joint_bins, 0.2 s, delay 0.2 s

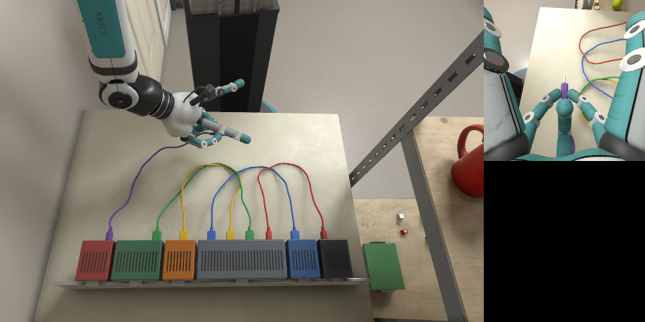R joints 44 58 113 -135 -50 153, 381 -121 100, 7 69 -72, 52 -64 -56, 89, tips 0 -124 123, 112 -36 129, 9 9 145, 13 -17 93, -10 -5 145. Torso joints 897. Base. Camera 768 -174 756, -41 13 -90, 19 98 6

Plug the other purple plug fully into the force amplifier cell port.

135 128 127 146 130 132 120 128 128 128 128 128 128 128 128 128 128 128 128 128 128 128 128 128 128 128
